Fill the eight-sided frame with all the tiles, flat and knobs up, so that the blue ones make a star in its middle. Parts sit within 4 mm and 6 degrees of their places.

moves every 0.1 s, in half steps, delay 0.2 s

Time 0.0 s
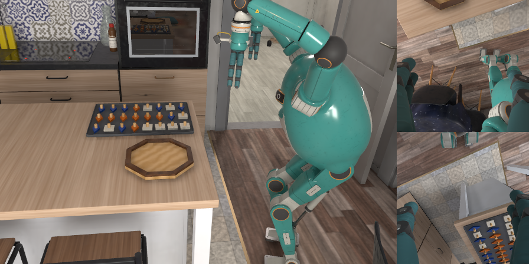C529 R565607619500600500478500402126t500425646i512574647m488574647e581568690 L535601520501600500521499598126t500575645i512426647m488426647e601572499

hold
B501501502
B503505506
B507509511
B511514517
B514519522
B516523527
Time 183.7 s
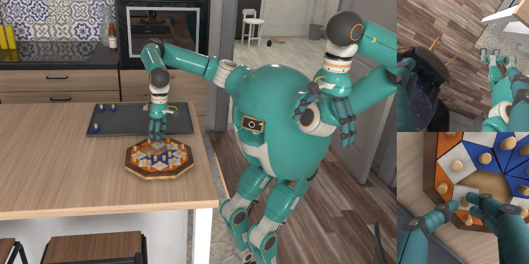C529 R470665531498600496461496408019t500482646i512516647m488520647e457604607 L579601432500600501442499581126t500575645i512426647m488426647e639572466

R486482556500486500500t500499499e510490559
R481492577500482500500e512502581
R475498591500478500500e519506596
R474502597500476500500e528506601
R476500596500476500500
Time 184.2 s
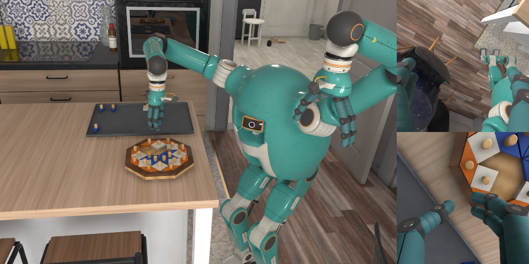C529 R465661547498600495475495403022t500480645i512519647m488519647e461603625 L579601432500600501442499581126t500575645i512426647m488426647e639572466

R476502596502476500500
R474500597502476500500
R474500597500476500500
R474500597500476500500
R474500597500476500500
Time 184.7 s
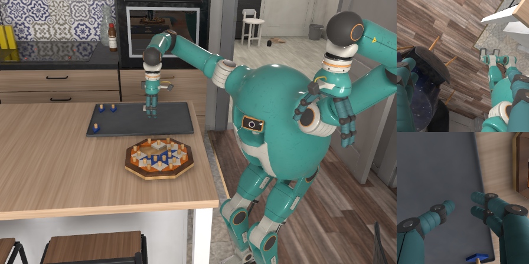C529 R458661574499600495497495400022t500480645i512519647m488519647e474605651 L579601432500600501442499581126t500575645i512426647m488426647e639572466

R474500597500476500500
R474500597502476500500
R476502596502476500500e558508548
R475506592500478500500e552510539
R476510584500478502500e547508532
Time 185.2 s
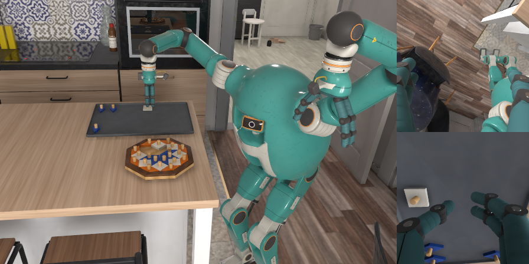C529 R451661602501600495520495402022t500480645i512519647m488519647e491606668 L579601432500600501442499581126t500575645i512426647m488426647e639572466

R481518571500482502500
R488522551500486500500
R492518530
R494512513502496500500
R499508504
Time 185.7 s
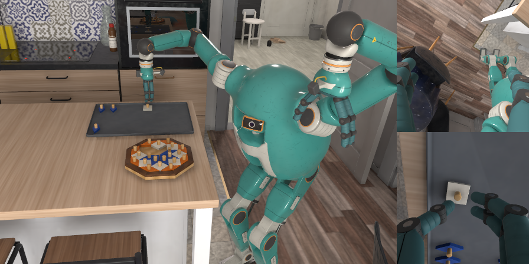C529 R447665619502600494534494406022t500480645i512519647m488519647e500607673 L579601432500600501442499581126t500575645i512426647m488426647e639572466

hold
R500500500
hold
R500502500t500504500i500495499m500495499
R500510500i500494499m500494499
R500518500t500504501i500494500m500494500
R500522500t500504500i500495500m500495500
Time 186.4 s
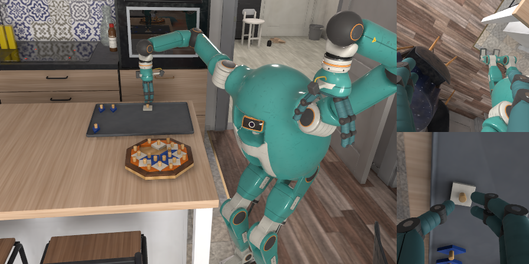C529 R447667619502600495535495406018t500481645i512517647m488517647e500607673 L579601432500600501442499581126t500575645i512426647m488426647e639572466

R500522500t500505500i500496500m500495500
R500518502t500506500i500495500m500495500
R500510500t500505500i500495500m500495500
R500504500t500499500i500495500m500499500
Rt500503499i500499499m500498499
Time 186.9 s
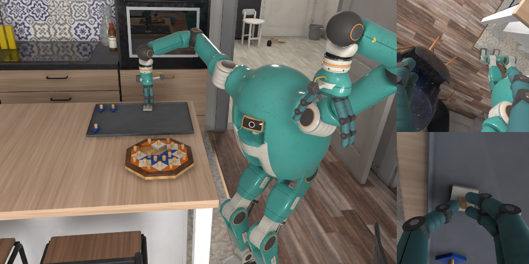C529 R447672619502600495535495406005t500488646i512510647m488510647e500607673 L579601432500600501442499581126t500575645i512426647m488426647e639572466

R500502500
hold
R500498500
R500484500
R500468500
R501454496
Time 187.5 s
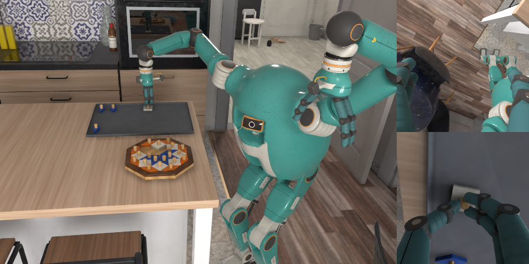C529 R447672619502600495535495406004t500489646i512510646m488509647e500607673 L579601432500600501442499581126t500575645i512426647m488426647e639572466

R504448487
R505460462
R506476436
R507490413500498500500
R511498400
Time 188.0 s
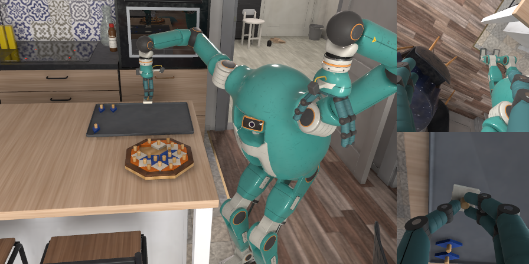C529 R447661613502600495535495406004t500489646i512510646m488509647e496606671 L579601432500600501442499581126t500575645i512426647m488426647e639572466

R512500396
R512500396
R510500396
R511500398498498500500
R511500398e444492423
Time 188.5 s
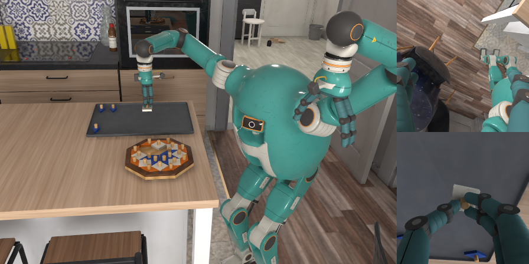C529 R450660586502600495535495407004t500489646i512510646m488509647e477606655 L579601432500600501442500581126t500575645i512426647m488426647e639572466

R510500396
R510500396
R513502398500498500500
R513500398
R510498396498498500500e473496405
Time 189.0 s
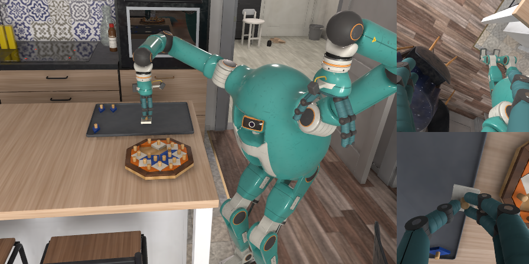C529 R453660557502600495536495407004t500489646i512510646m488509647e463605631 L579601432500600501442500581126t500575645i512426647m488426647e639572466

R511500400e482494406
R511504408e487500413
R508508425e492504430
R506510446e497502445
R504506467
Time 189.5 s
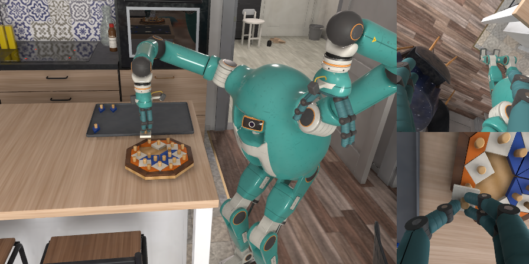C529 R456661530502600495538495407004t500489646i512510646m488509647e457604606 L579601432500600501442500581126t500575645i512426647m488426647e639572466

R501502484
R501502496
hold
hold
hold
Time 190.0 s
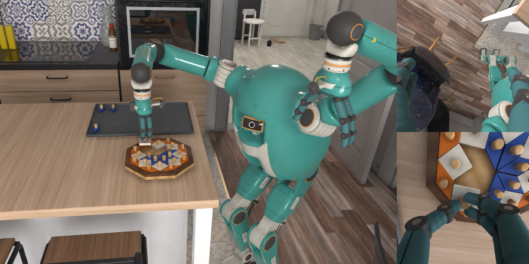C529 R457662523501600494537494407004t500489646i512510646m488509647e457605602 L579601432500600501442499581126t500575645i512426647m488426647e638572466

R498508500500496500500
R498516500500494500500
R498520500498494500500
R500522500
R500520500500498500500
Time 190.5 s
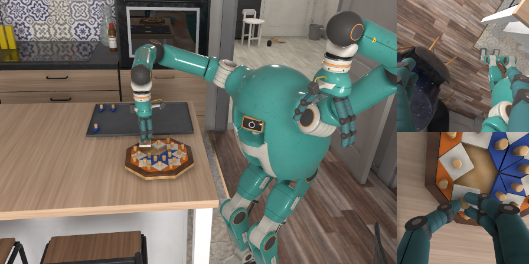C529 R457665523501600494541494409004t500489646i512510646m488509647e457606602 L579601432500600501442499581126t500575645i512426647m488426647e638572466

R500516500
R498512500
R498510502500502500500
R498508502
R500506500
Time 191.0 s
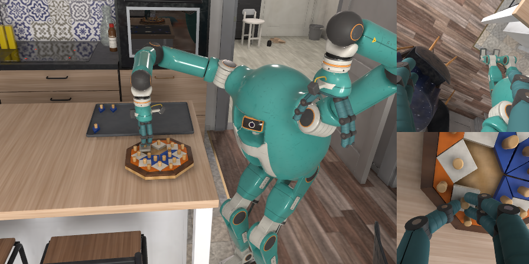C529 R456669524501600494541494409004t500489646i512510646m488509647e456608602 L579601432500600501442499581126t500575645i512426647m488426647e638572466

R500504500
hold
hold
Rt500501499i500499500
R500502500m500499500
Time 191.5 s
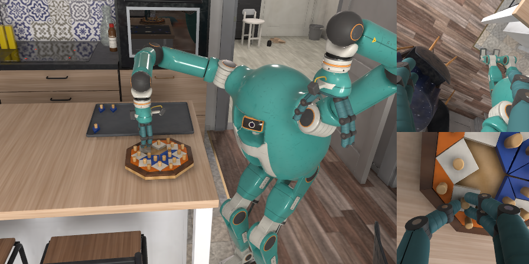C529 R456670524501600494541494409003t500489646i512510646m488509647e456608602 L579601432500600501442499581126t500575645i512426647m488426647e638572466

Rt500499500i500501500m500501500
R500500500t500498500i500502500m500502500
R500488500t500496500i500504500m500504500
R500476500t500495500i500505500m500505500
R496464503t500493500i500508500m500508500
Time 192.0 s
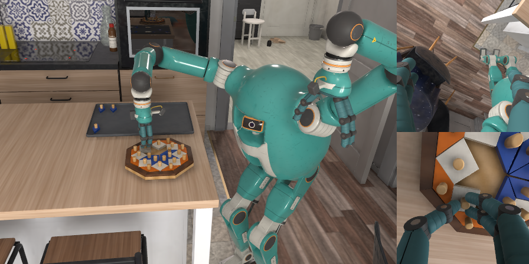C529 R456669524502600494541494409008t500487645i512512647m488511647e456608602 L579601432500600501442499581126t500575645i512426647m488426647e638572466

R491460506500502500500i500505500
R475470517500506500500
R454484534500508500500e502494530
R434494548500512500500e502498540
R423498556502514500500e504498542
